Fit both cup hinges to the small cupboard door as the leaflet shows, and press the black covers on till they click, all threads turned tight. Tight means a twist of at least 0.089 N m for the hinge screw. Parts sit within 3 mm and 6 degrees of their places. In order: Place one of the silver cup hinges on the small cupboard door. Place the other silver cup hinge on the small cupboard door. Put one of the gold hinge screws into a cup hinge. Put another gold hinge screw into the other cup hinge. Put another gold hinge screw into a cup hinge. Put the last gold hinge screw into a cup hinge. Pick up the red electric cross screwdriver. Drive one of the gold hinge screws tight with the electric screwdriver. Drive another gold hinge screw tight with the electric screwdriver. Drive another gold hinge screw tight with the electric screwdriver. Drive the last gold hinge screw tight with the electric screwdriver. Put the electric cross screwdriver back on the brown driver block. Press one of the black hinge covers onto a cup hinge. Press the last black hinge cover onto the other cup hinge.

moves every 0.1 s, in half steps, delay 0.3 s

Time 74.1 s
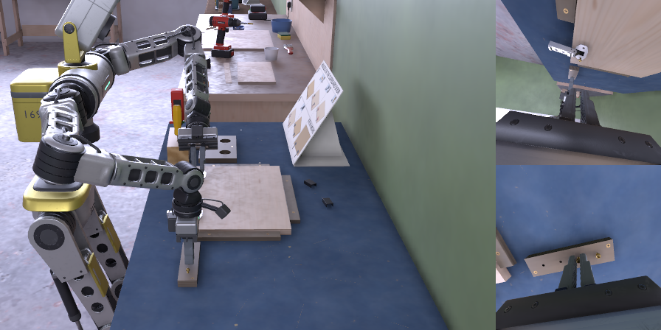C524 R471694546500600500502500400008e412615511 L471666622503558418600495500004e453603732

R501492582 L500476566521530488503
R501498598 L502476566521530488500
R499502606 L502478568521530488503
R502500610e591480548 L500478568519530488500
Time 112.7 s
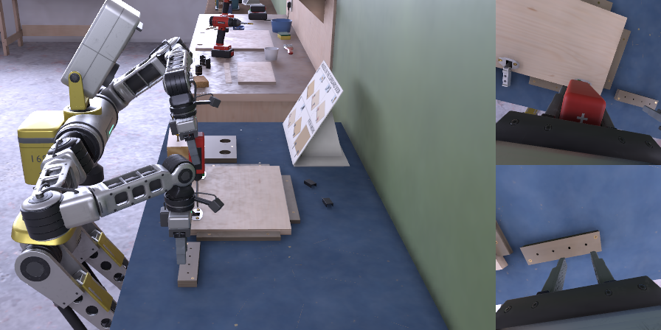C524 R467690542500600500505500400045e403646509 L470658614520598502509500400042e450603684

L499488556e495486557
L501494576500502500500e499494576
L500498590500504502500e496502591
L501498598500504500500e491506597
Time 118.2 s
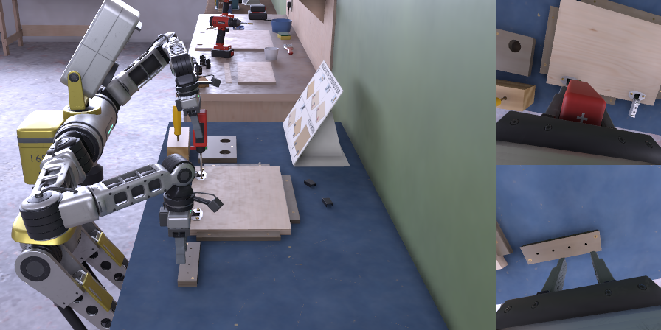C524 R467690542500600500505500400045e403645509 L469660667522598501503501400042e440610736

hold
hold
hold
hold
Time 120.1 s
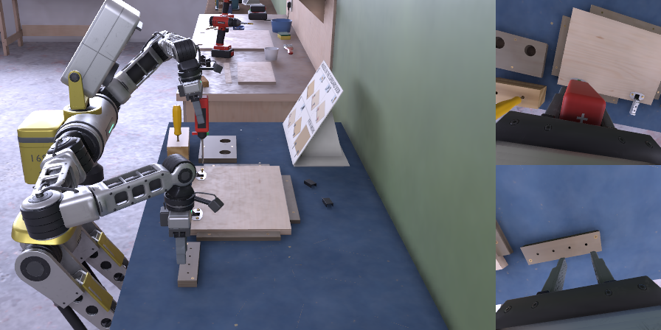C524 R467690542500600500505499400045e403645509 L470652677521598500504499400042e434610742

hold
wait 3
L496512498
L492524499
L494524499
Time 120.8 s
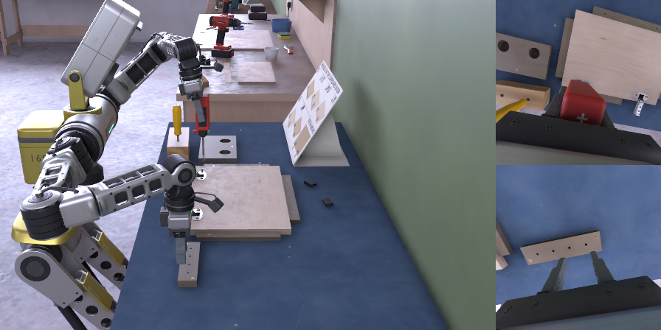C524 R467690542500600500505500400045e403645509 L470652679521598501503500400042e432611745

L498516498
L498514498
L498512500
hold
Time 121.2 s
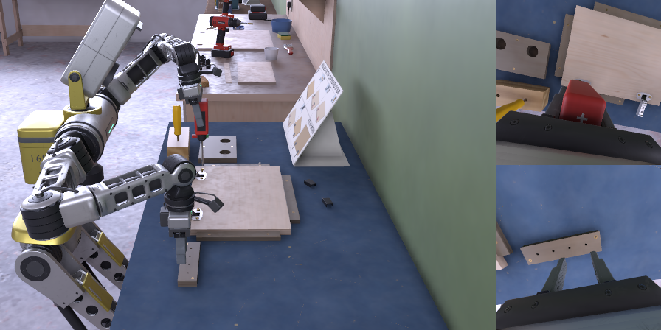C524 R467690542500600500505500400045e403645509 L469656679521598501503500400042e433613745

hold
hold
L500508500
L500516500
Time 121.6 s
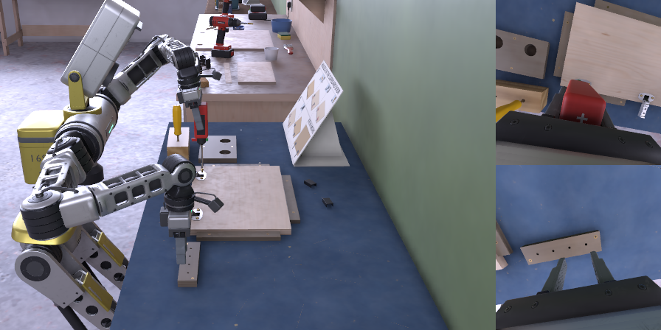C524 R467690542500600500505500400045e403645509 L469658679521598501503500400042e433614746

L500518500
L502520500
L502522500
hold
hold
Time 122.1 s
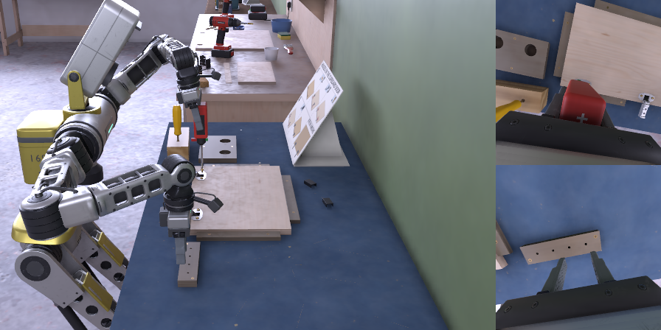C524 R467690542500600500505500400045e403645509 L468658679522598501503500400042e433614746

L502522502
hold
L502522500
L502522500
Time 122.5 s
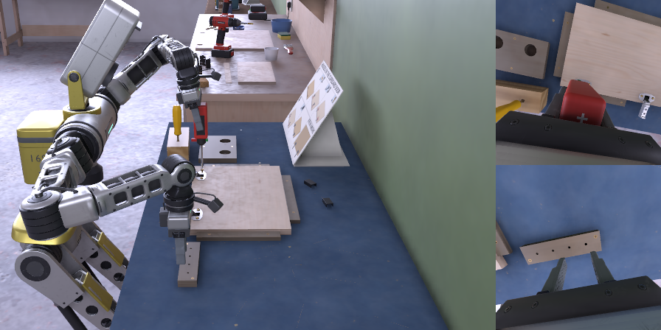C524 R467690542500600500505500400045e403645509 L468658679522598501503501400042e433614746

L502522500
hold
L502522502
L502522502
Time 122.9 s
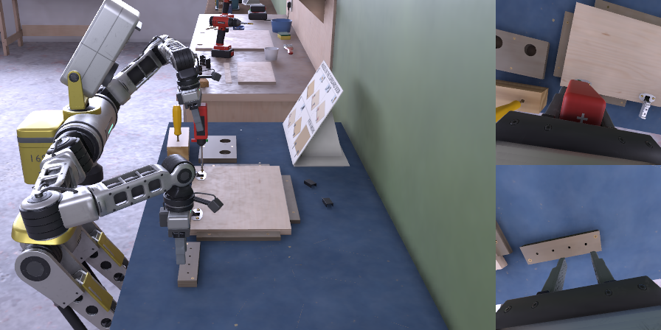C524 R467690542500600500505500400045e403645509 L468659679522598501503501400042e433614746

L502522500
L502522500
hold
L500522502
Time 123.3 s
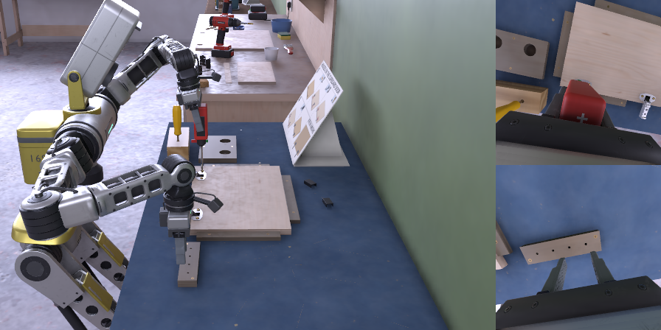C524 R467690542500600500505500400045e403645509 L468659679522598501503500400042e433614746

L500522502498500502500
L502522500
L502522500
hold
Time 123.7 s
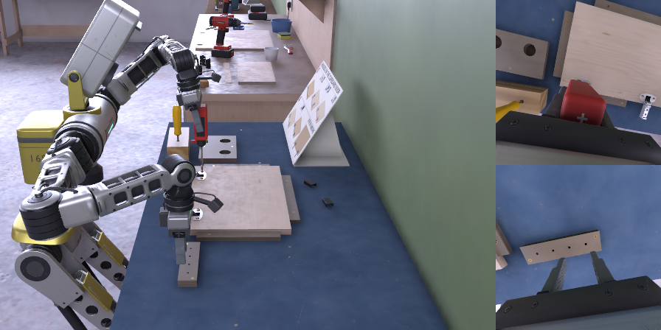C524 R467690542500600500505500400045e403645509 L468660679522598501503500400042e433614746

L500522500
hold
L502522500
hold
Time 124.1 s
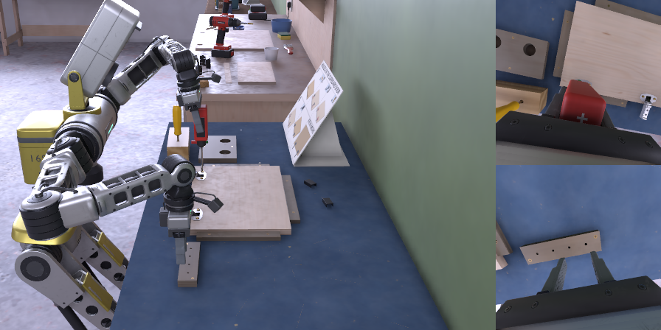C524 R467690542500600500505500400045e403645509 L468660679522598501503500400042e433615746

hold
hold
hold
hold
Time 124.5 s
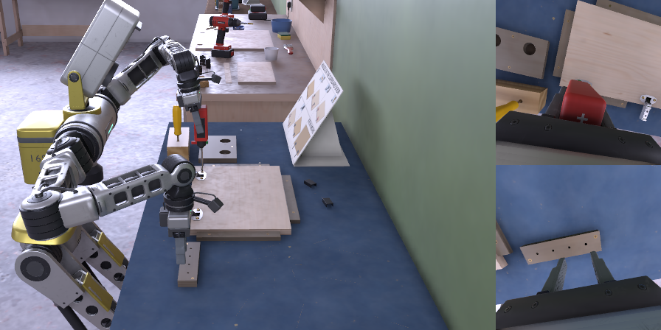C524 R467690542500600500505500400045e403645509 L469661679522598501505500400042e433615746

L500518500
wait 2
L500512500500500502500
L500504500498494502500
L500492500498494502500
L500480500500496502500e494486497
